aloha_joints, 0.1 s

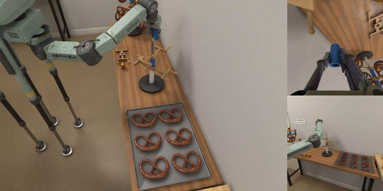R joints 28 103 -70 71 -72 87 155, 837 192 242, 15 46 -88, -96 29 -1, 29. Torso joints 604. Base. Camera 895 -870 871, -8 66 -74, 99 12 0
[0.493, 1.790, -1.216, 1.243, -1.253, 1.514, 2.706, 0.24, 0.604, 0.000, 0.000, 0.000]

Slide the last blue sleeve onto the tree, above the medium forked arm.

[0.551, 1.850, -1.173, 1.197, -1.204, 1.602, 2.666, 0.20, 0.604, 0.000, 0.000, 0.000]
